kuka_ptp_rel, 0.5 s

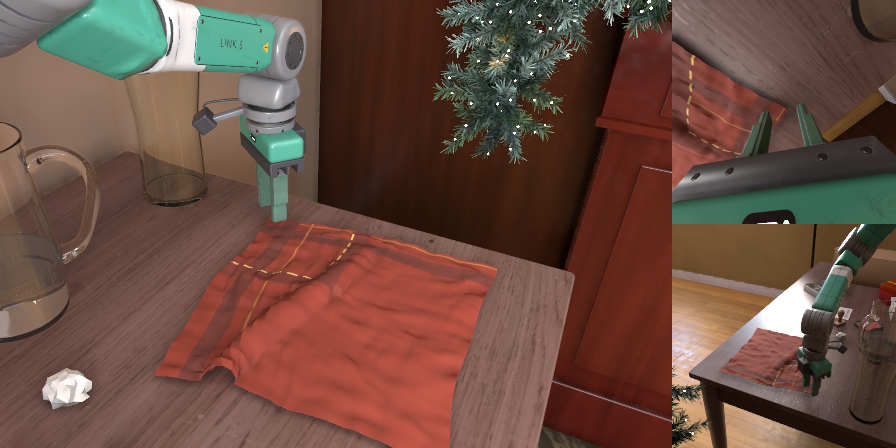R joints 44 45 -134 105 32 -73 37, 210 176 28, 0 0 -100, -80 61 0, 36. Torso joints 338. Base. Camera 587 -455 463, -34 77 -54, 91 42 4

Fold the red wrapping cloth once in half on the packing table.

PTP_REL {A1 -0.35, A2 -1.09, A3 -0.14, A4 -3.03, A5 -0.38, A6 1.82, A7 -0.48}
